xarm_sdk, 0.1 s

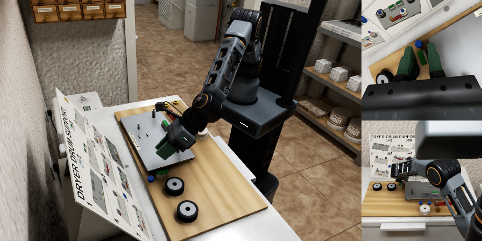R 660 153 102, 66 -26 -71, -55 -81 -21, 22. Camera 1056 629 657, -57 -58 -58, -74 67 6
arm.set_servo_cartesian([659.7, 152.9, 101.8, -163.5, -42.4, -45.6])
arm.set_gripper_position(197)

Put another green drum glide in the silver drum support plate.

arm.set_servo_cartesian([671.1, 165.3, 96.2, -173.6, -47.7, -28.2])
